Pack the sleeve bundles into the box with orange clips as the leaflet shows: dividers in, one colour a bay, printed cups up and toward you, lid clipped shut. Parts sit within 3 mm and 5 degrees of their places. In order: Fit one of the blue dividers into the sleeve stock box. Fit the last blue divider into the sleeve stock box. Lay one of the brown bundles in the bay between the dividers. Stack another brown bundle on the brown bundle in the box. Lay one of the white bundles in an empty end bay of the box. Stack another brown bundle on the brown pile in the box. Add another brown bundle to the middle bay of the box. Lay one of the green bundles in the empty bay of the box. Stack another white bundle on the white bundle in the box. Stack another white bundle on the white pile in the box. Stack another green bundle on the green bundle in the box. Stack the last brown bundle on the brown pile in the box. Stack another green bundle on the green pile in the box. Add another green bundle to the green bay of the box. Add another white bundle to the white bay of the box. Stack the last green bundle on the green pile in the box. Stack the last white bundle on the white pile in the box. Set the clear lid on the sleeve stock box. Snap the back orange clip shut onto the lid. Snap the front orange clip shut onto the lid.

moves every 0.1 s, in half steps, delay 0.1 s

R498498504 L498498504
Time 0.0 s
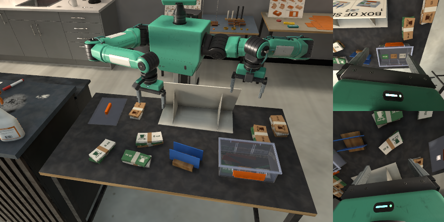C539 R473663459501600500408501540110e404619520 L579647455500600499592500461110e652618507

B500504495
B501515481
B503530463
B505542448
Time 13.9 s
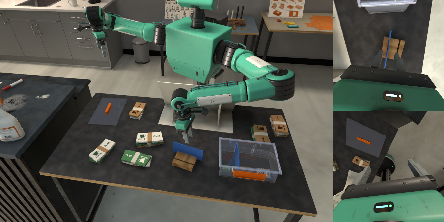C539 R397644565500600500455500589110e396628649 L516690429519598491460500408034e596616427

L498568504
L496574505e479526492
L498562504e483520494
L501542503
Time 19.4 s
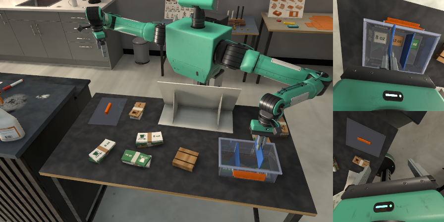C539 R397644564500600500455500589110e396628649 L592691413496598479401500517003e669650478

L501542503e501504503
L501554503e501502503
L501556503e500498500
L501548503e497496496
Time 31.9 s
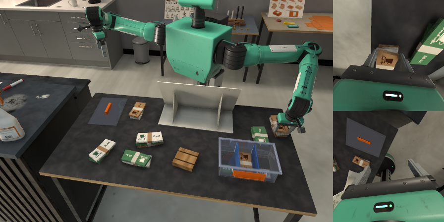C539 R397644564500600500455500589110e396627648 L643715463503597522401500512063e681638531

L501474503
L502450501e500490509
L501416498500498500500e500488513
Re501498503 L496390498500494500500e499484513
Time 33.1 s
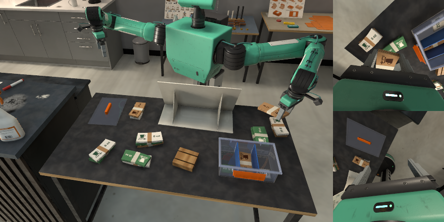C539 R397644564500600500455500589110e396627649 L628678451497600507421502438063e681625527

L454502467492424485500
L455500468493426486500
L456502471496426485500e488492417
L456500471498424486500
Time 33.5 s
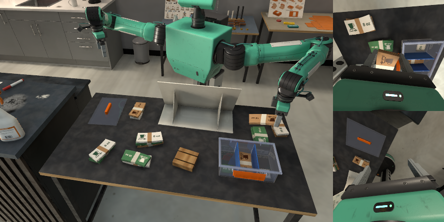C539 R397644564500600500455500589110e396627649 L618679444505600503467504406063e680622512

L456500471501424485500
L456500472503424484500
L455500474503424484500
L455500474505424485500e462526407
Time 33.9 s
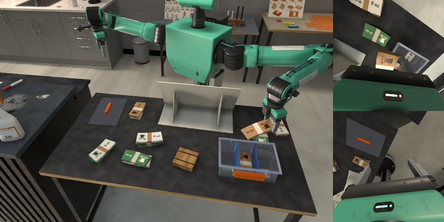C539 R397644564500600500455500589110e396627649 L609679438513599508516506401063e675622491

L453500473509424486500
L451498473510424489500
L450498474510424489500
L449500476511426490500
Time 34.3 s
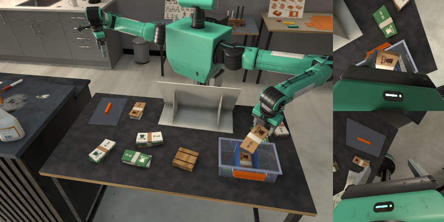C539 R397644564500600500455500589110e396627649 L597679431514596524572507431063e667627473

L449500476512428493500
L453498478511432496500
L464498483510448498500
L478498490506466501500
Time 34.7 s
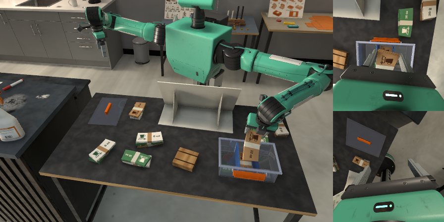C539 R397644564500600500455500589110e396627649 L586679425502593537597507477063e660631462

L490498498502484501500
L497498501
hold
L501498503500500500500
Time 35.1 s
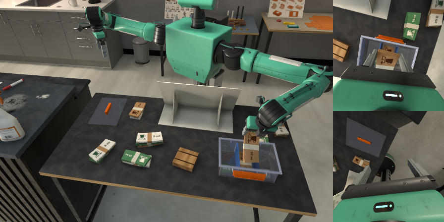C539 R397644564500600500455500589110e396627649 L584680424498592539599508487063e659632461

L501502503
L501518503
L502538505499502502500
L502556505
L500564504
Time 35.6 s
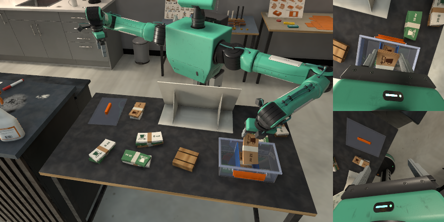C539 R397644564500600500455500589110e396627649 L584684424498592539599508487063e659632461

L499562502
L502552501
L501536503
L501522503
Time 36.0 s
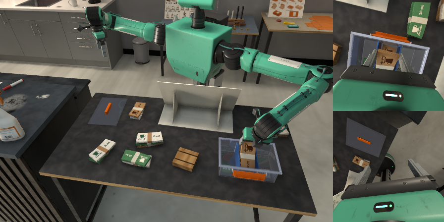C539 R397644564500600500455500589110e396627649 L584696425498592539599508486063e658633460

hold
L499502502500500500504
hold
hold
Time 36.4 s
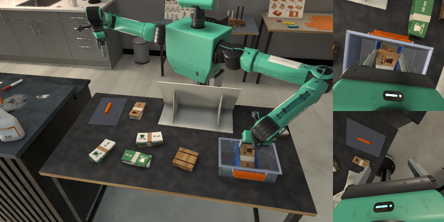C539 R397644564500600500455500589110e396627649 L584700425498592538599508486063e658633460

hold
hold
L501498503500500500523
hold
hold
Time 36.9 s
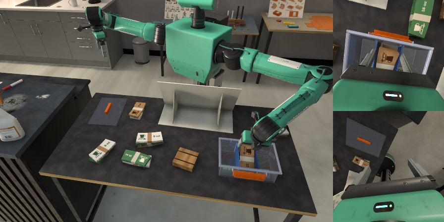C539 R397644564500600500455500589110e396627649 L584700425498592538599508487083e658633460

hold
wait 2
L504476502500502500500
L507454503497508501500
L523446513493530501500
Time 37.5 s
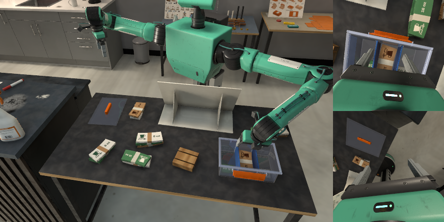C539 R397644564500600500455500589110e396627649 L584700425498592539599508486086e658633460

L542452524490554502500
L553470529489568506500e529482538
L554488530488572507500e532482546
L553502529488574507500e532476550
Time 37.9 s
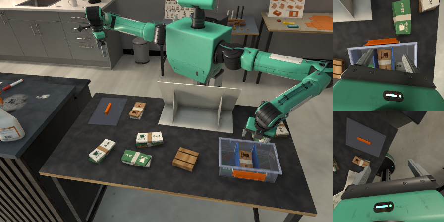C539 R397644564500600500455500589110e396627649 L590690428507594533591508459086e663629466

L551508528489576510500e531472557
L551510528490576513500e536470570
L550510530491574514500e533470575
L548510529493574514500e530472578
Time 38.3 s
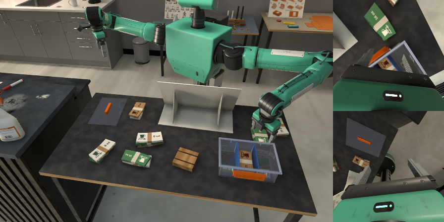C539 R397644564500600500455500589110e396627649 L601690434515597517554507416086e670623480

L548510529495574515500e527474583
L545510530497574516500e524476586
L545510532499574515500e523478588
L545510532501574516500e516486583
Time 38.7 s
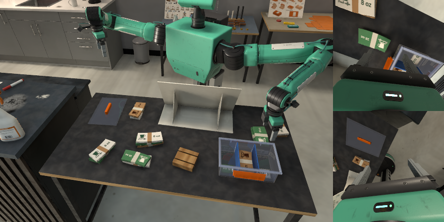C539 R397644564500600500455500589110e396627649 L612693440511599505501505400086e676617498

L546510535501574516500e511492580
L546512535504574515500e510496573
L547510536507576514500e507498565
L547510536507576512500e503498555
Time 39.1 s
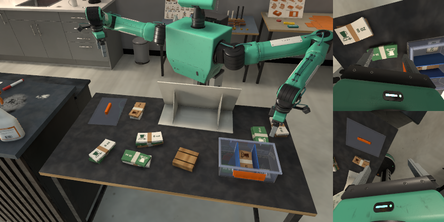C539 R397644564500600500455500589110e396627649 L623696448500600503442503418086e679615516

L549510536510574511500e500498542
L549512536511574510500e500500533
L549516536512574508500e500498524
L550522535513570506500e499496513
